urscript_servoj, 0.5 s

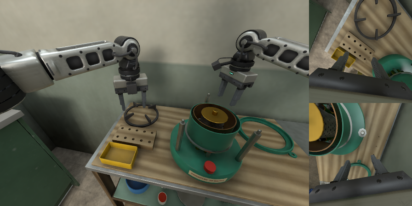R joints 99 60 -86 84 -87 102 111, 477 -375 198, 0 0 -100, 100 5 0, 62. L joints 99 7 -91 66 -81 94 -117, 507 4 183, 0 0 -100, 7 -100 0, 68. Torso joints 387. Base. Camera 127 -15 457, 81 -14 -58, -17 -99 0
servoj([1.7210, 1.0544, -1.5032, 1.4626, -1.5127, 1.7758, 1.9364]) # right
rq_move(112) # right
servoj([1.7365, 0.1287, -1.5913, 1.1582, -1.4190, 1.6393, -2.0408]) # left
rq_move(96) # left
set_torso([0.387])
set_base([0.000, 0.000, 0.0000])

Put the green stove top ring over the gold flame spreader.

servoj([1.5434, 1.2172, -1.5319, 1.4280, -1.5820, 1.5850, 0.8927]) # right
servoj([1.7364, 0.1283, -1.5916, 1.1573, -1.4192, 1.6393, -2.0412]) # left
rq_move(95) # left
set_base([0.000, 0.000, 0.0002])
